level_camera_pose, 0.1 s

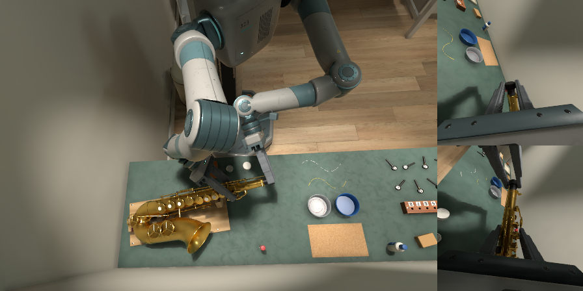R -10 877 171, 72 47 -51, -11 -65 -75, 49. L 120 829 209, 34 45 -83, -20 -83 -53, 29. Camera 1058, -7 93 37, 100 7 0
R497719293572547449489435425049 L530707302534545417480417447029

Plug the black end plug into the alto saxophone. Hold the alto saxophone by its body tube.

R497719293572547449489435425038 L529707302534545417480417447000
